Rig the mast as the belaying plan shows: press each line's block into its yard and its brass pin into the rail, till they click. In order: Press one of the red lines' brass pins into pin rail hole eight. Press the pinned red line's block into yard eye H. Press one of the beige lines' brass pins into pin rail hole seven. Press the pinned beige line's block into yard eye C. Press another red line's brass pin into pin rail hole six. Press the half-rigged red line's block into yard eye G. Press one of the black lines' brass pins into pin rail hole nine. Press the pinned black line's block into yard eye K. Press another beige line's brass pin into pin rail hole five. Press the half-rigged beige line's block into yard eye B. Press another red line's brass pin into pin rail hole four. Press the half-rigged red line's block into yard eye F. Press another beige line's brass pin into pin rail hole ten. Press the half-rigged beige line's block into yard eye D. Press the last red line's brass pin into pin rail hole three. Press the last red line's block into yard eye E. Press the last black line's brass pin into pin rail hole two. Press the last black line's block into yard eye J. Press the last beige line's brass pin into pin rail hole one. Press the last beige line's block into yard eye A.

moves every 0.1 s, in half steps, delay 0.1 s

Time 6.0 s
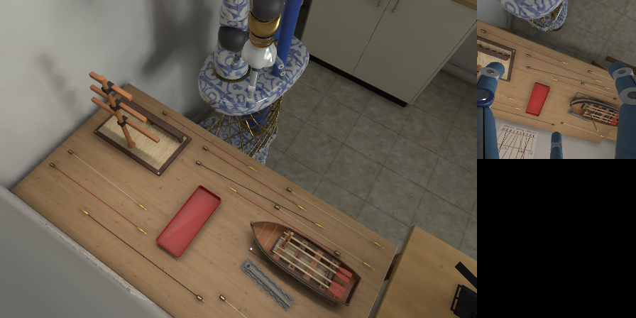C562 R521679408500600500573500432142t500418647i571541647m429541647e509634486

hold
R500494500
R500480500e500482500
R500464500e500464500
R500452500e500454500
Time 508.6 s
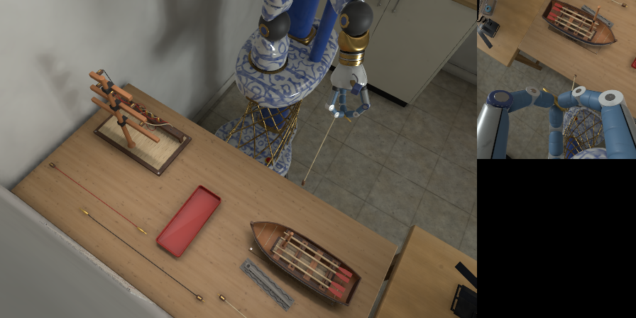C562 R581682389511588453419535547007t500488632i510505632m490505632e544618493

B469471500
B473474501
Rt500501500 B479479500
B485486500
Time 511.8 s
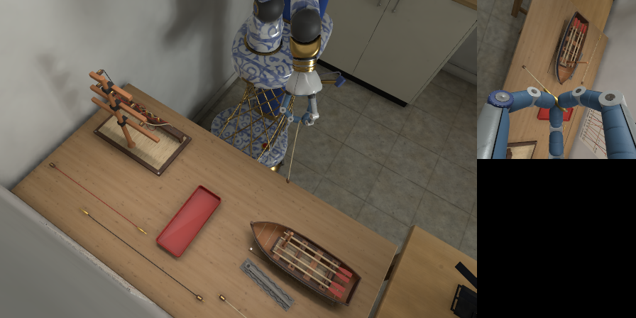C562 R552687377511584447444461427007t500489631i510505631m490505631e546622490

R465506462488450533500t500500501
R466506464490452531500
R472516468492458527500
R476530474493466522500
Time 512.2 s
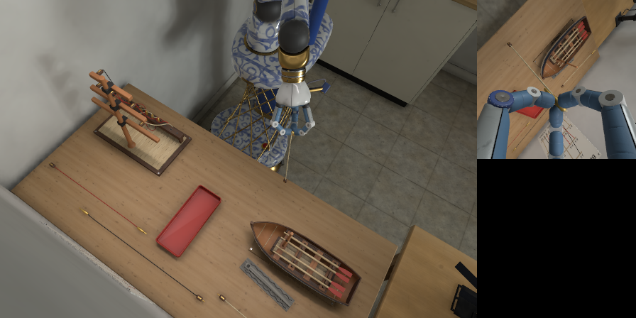C562 R545689369511583445482448417007t500489632i510505631m490505631e543625484

R485546483495476514500
R491560491497486508500
R496570496
R496574500
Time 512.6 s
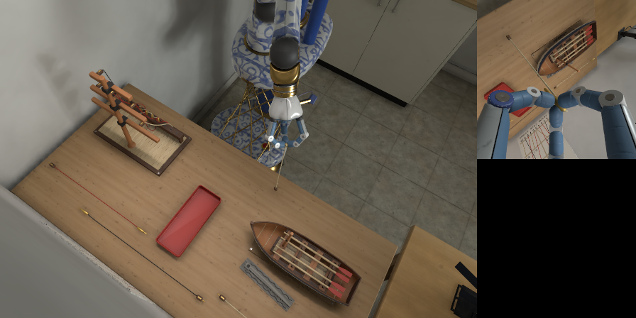C562 R543701366512583445496445417007t500488632i510505631m490505631e542627479

R488562505
R477550510
R459532515
R445514520e482496507
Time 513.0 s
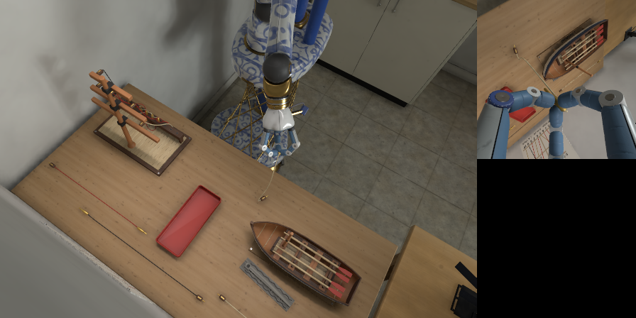C562 R538712368511583445496445417007t500488632i510505631m490505631e539628477

R434498528
R430492537
R427490545
R431492553
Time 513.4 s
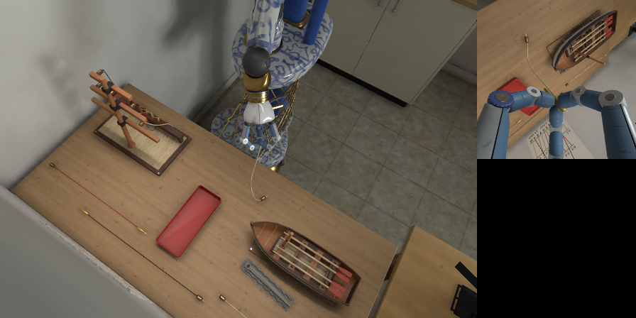C562 R524711375512582445496445417007t500488632i510505631m490505631e534626482

R439494554500500502500
R449496551
R464500538
R478500524
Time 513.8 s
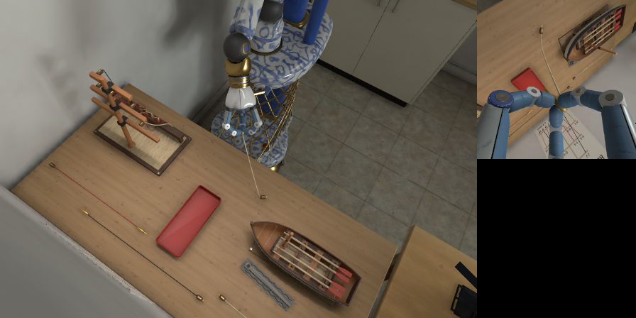C562 R513710385511582444496444417007t500488632i510505631m490505631e531623489

R489500511
hold
R500500502
hold
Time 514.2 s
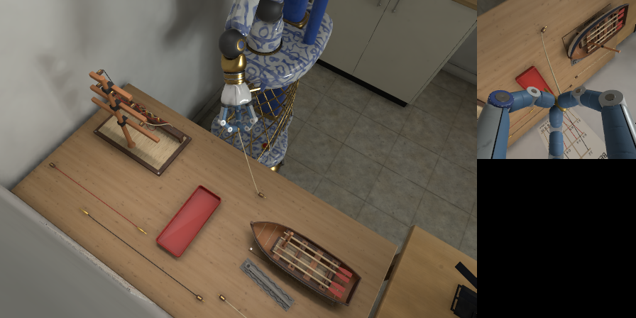C562 R511710387511583445496445417007t500488632i510505631m490505631e531623490

hold
hold
hold
R493498509
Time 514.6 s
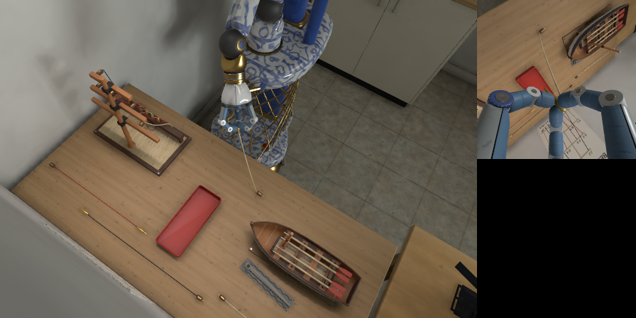C562 R511710387511583445496445417007t500488632i510505631m490505631e531623490

R483498519
R468498534
R457498547
R446498560
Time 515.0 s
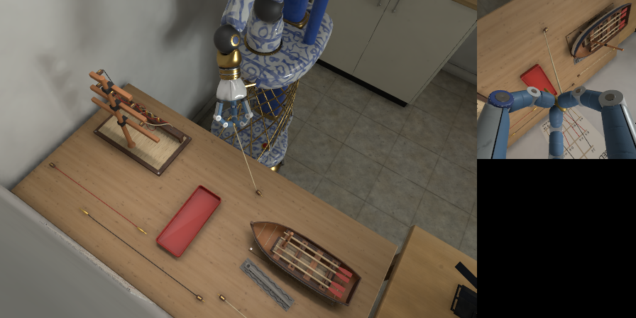C562 R506710393511582445496445417007t500488632i510505631m490505631e530621494

R437498570
R433498573
R431500575
R433498575
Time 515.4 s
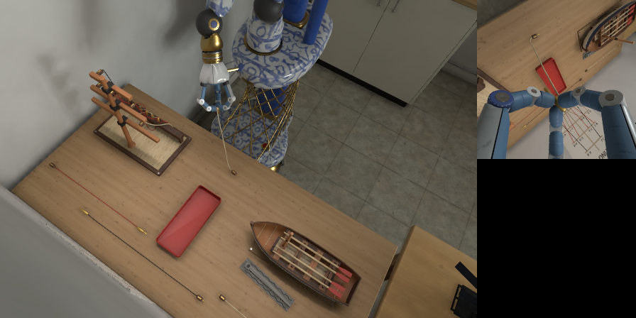C562 R492710409511582444496444417007t500488632i510505631m490505631e528620501

R433498575
R433498575
R435498572
R433498575
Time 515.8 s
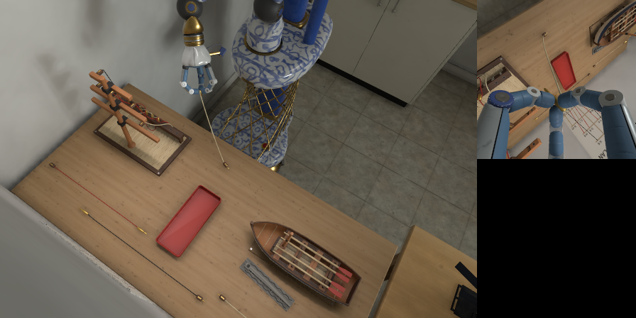C562 R478709424511582444496444417007t500488632i510505631m490505631e526619505

R433498573
R433500573
R433500573
R435502572500502502500
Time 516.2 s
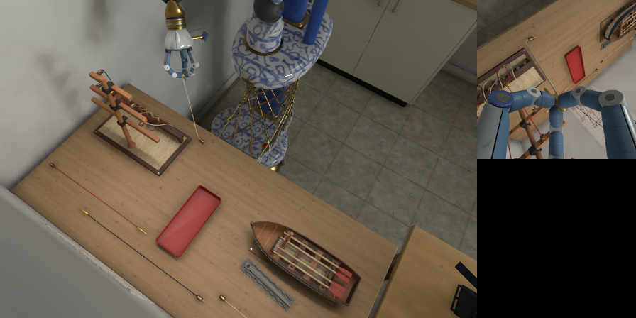C562 R464709440511582445496445417007t500488632i510505631m490505631e522620505

R437504572498504502500
R435508572496508504500
R437514570494512504500
R439518570490516507500
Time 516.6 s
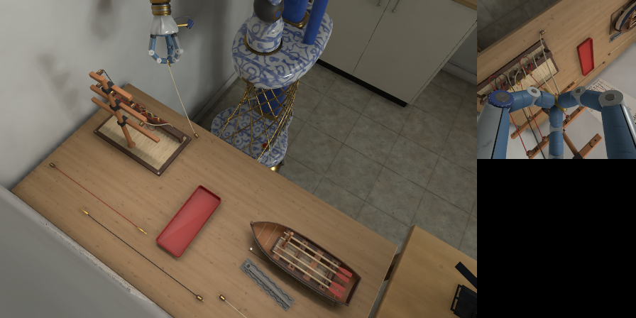C562 R450711455507581442493442419007t500488632i510505631m490505631e516621506

R440522568488520507500
R442526566488522507500
R444532558488522507500e464514498
R445540546489522509500e459518493
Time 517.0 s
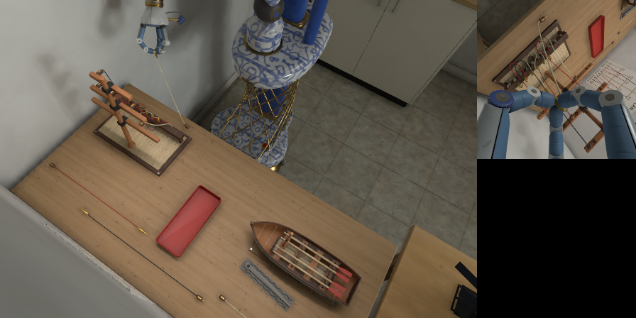C562 R437716468494575435484435426007t500488632i510505631m490505631e509624507

R446546528491522509500
R442558508491520509500
R441566488490518507500
R438574472490520507500
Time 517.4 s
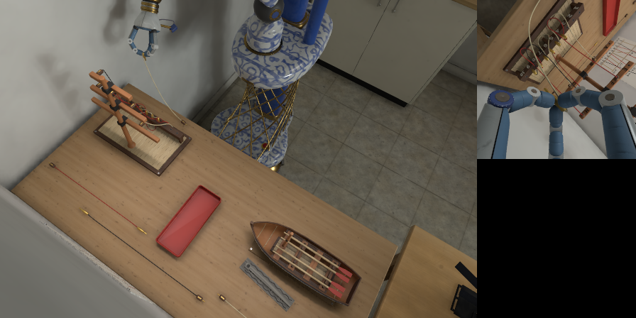C562 R425728471481570431478428434007t500488632i510505631m490505631e497630504

R439576462490520507500
R439578460488518507500
R441576460490516507500
R447572461492514507500i492498494
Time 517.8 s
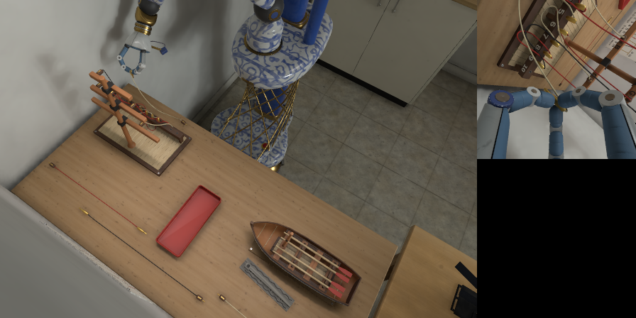C562 R412744463470564429473423442007t500488632i510505631m490505631e483642499

R456564465492512505500
R468552470494508502500
R478538475496506502500
R489524483
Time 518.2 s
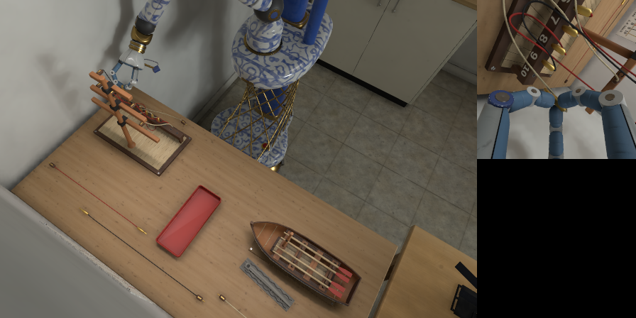C562 R404755457464561429471420447007t500488632i510505631m490505631e475652496

R493514488
R498506494
hold
hold
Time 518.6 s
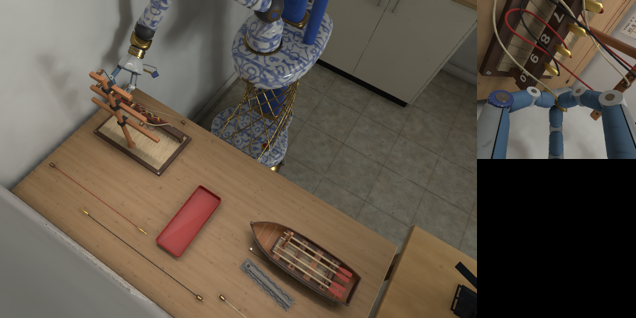C562 R403757456463560429471420447007t500488632i510505631m490505631e474653495

hold
R500504500502500500500t500501499i491497493m509498494
R500510500t500503498i490497492m510498493
R498516500504500500500t500503499
R498520500504500500500m510497493
R498520500t500500501i492498495m508498495
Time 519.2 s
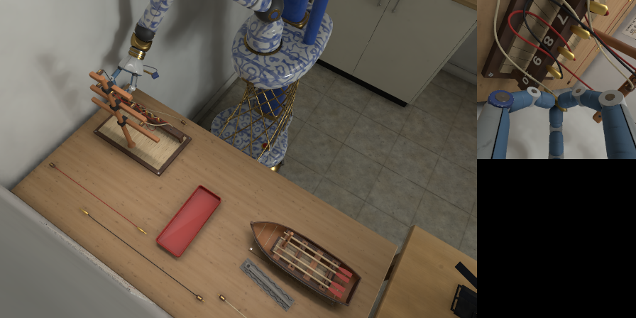C562 R403760456463562430471421445006t500489632i510505631m490505631e473655494

R500516500502500502500
R500514500i492498494
R500512500
R500510500
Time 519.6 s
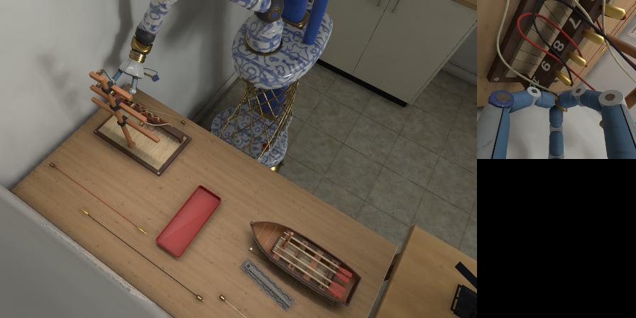C562 R403763456463562431472422444007t500489632i510505631m490505631e472657494

R500510500
Ri491497493
Rt500502499m509497494
Ri490496493m510496493
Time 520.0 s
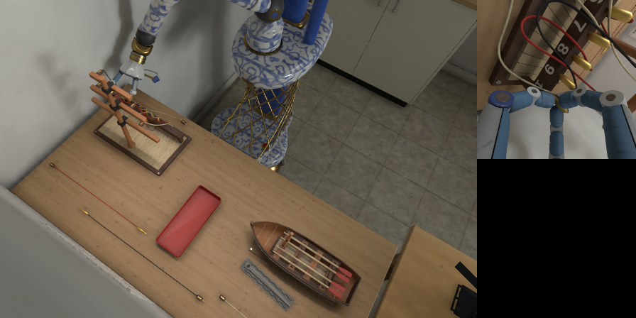C562 R403764456463562431472422444007t500489632i510506631m490506631e471658494

hold
Rt500504498i488494491m512495492
R498504498502502498500t500508495i483491486m516492487
Rt500509494i482491485m517492485
R500506500494500502500
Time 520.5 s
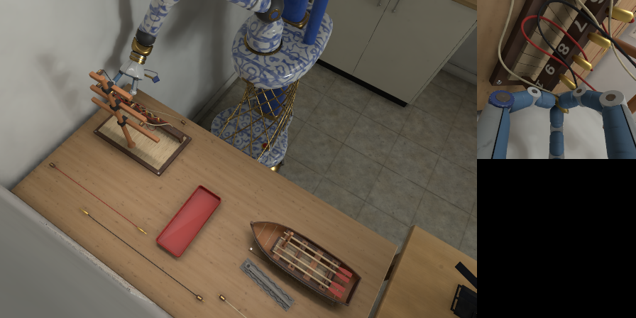C562 R403765456463563432471422444006t500490631i510506631m490506631e472658493

R502506502488500507500t500510493i484490487m516490487
R502506500496500502500
R498506496508500495500t500507496
R498508496506500498500
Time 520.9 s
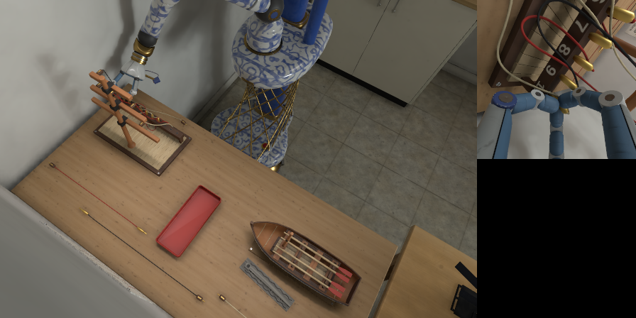C562 R403765456462560430473420447002t500495627i509505632m490505632e471658494

R500510500500500500500
R500510500498500502500
R500508500
hold
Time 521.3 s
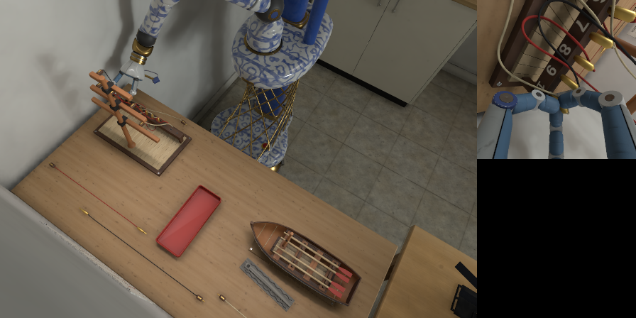C562 R403765456462560430473420446002t500495627i509506632m490505632e470659494

hold
R500504498t500504499i486491488m515492488
R502502498t500503500i487492490m514493490
R502502498500500500500t500499502i491494493m510495493
Rt500493504i499499498m502500498
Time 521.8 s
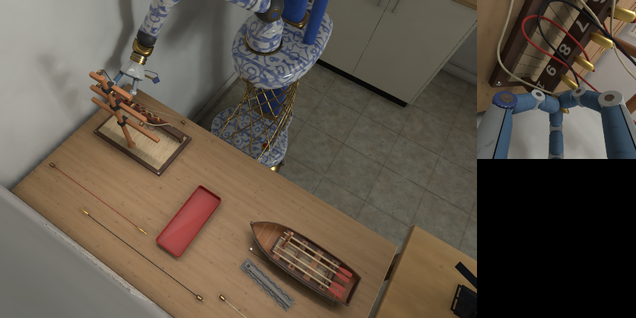C562 R403765456462560430473420446002t500495627i509505632m490505632e470659494

Rt500489505i505503500m496503500
R500504500t500489505i506504501m495504501
Ri506503502m495504501
Ri506502502
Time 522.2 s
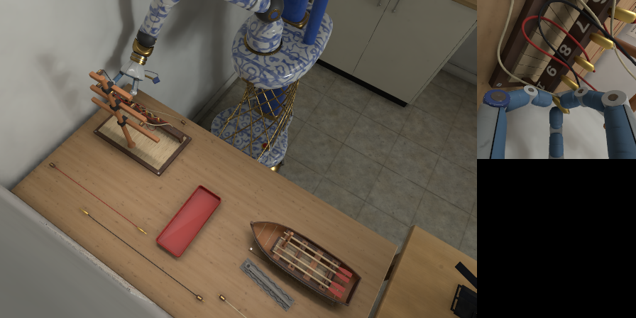C562 R403765456462560430473420447015t500484632i512508631m486508633e470659494

Ri505502502m499501500
R500500498i505501502
R500494498i505501502
R500488498t500498501
R500478500504500500500i503500502
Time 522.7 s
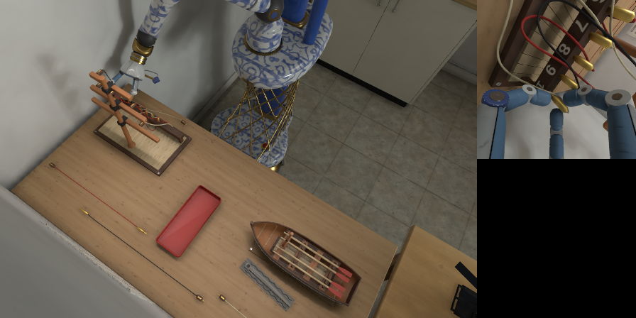C562 R403765456462560430473420447020t500483633i515510632m484509633e471659494

R500470500508496501500t500501500i499499501
R500470498518490503500i497499500
R500476496530482504500i497499499
R500482496540476503500
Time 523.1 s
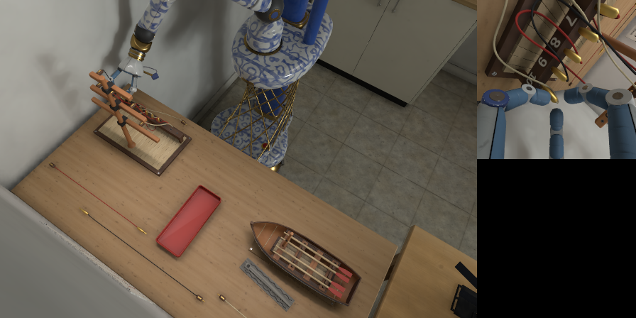C562 R403759456465566434476425438020t500483633i516509634m484509633e476653492

R500486494546470505500
R498488496548468503500m501499500
R496488496548466501500
R498490496548464499500
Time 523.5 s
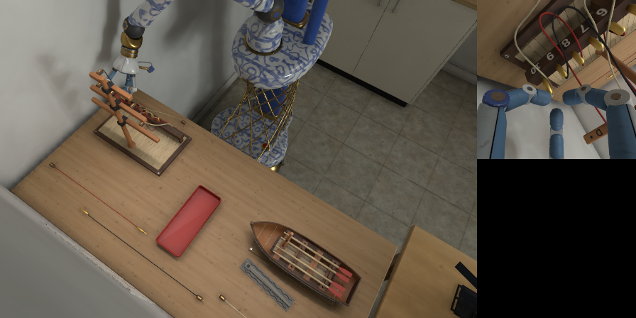C562 R403756456475584452495449414019t500483633i515509633m485509633e481651483

R500492494546462497500e514532437
R500492494544460493500e506540443
R500496494543460489500t500503500i497498500m503499500
R498502498541460487500t500505500i495497500m505498500
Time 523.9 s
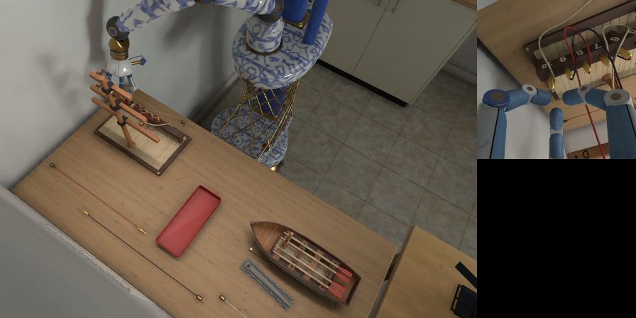C562 R403755455488596476520479404018t500483633i515509633m485508633e482659472

R498506498537462488500t500505500m505497500
R498506498527470490500t500505500i495497500m505497500
R500504498518480493500t500505500i495497500m505497500
R500502500510490495500t500505499i495497499m505497499
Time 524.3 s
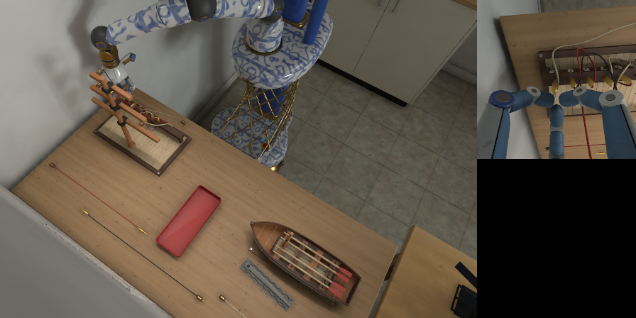C562 R402755455499600497540498408007t500489633i510506633m491506633e480667469

Rt500505499i495497499m505497499
Rt500503498i496498497m503498497
R500500500498500500500t500503498i496498497m504497497
Ri495497497
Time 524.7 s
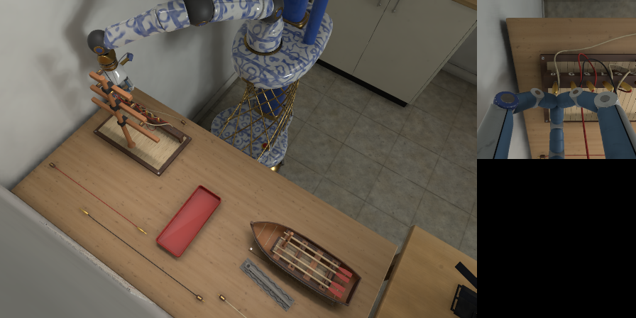C562 R402756455501600501544501410000t500493633i507504634m493504633e479670469

Rt500503498
R500500500
R500508502i496498497
R500516504
R500522502
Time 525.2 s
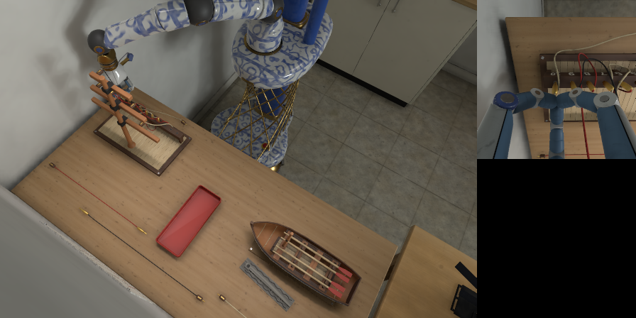C562 R402757456501600501544500410000t500493633i506504634m493504633e478670469

R500524502
R500524502
R500524502t500507495i491495493m509495493
R500530500t500514489i482489483m518489483
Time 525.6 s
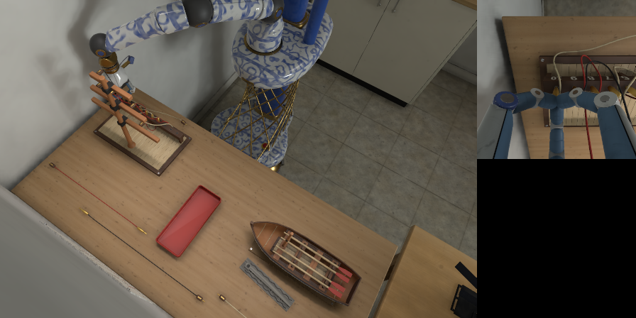C562 R402760456500600501544500410000t500493632i506504633m494504632e478671468

R500534500500500500500t500520483i474485472m526485472
R500530500t500521482i474485470m526484470
R500532500t500520483i474485472m526485472
hold
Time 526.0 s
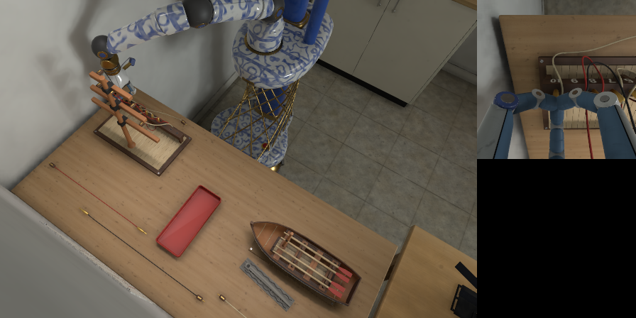C562 R402762456500600500544500410000t500495630i506503631m495504631e478672468

Rt500520484
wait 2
R498528500t500518486i476486476m523486476
R498524500t500508493i487492488m513492488
R498514500t500496500i501500499m499500499
R498502500t500492502i506504502m493503502
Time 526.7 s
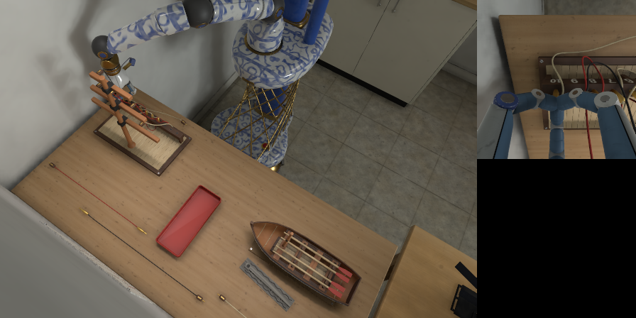C562 R402763456500600500544500410000t500493630i506503630m494504630e478672468

R498484502t500491503m492504503
R500468502t500494503i506504503e508486499
R504456506t500498501m498501501e512478499
R509454511i501500500
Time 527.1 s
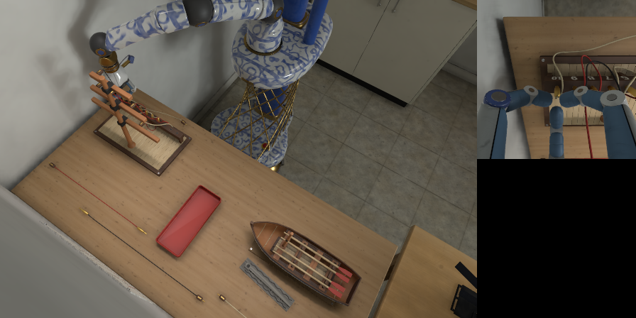C562 R403757456500600500544500410013t500485632i512507633m487507633e479669468

R518456527t500501500
R531458542
R547462549
R561468550
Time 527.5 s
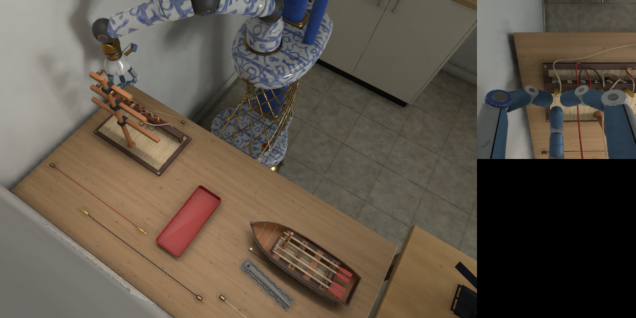C562 R409748464500600500544500410012t500486632i512507633m488507632e485658471

R577474539e560434504
R590478526e568436501
R601480511e576438503
R604484501
